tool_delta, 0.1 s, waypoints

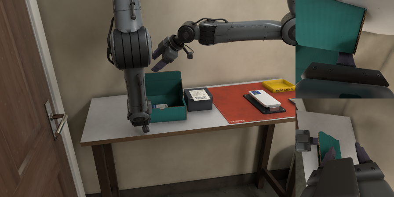R 9 311 1019, -65 66 37, -2 -50 86, 66. L -69 475 976, -5 18 98, -100 1 -5, 2. Base. Camera 565, -3 43 90, 100 7 0

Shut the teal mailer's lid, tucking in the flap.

R499498500500500500500 L500500500500499500498 B500500500
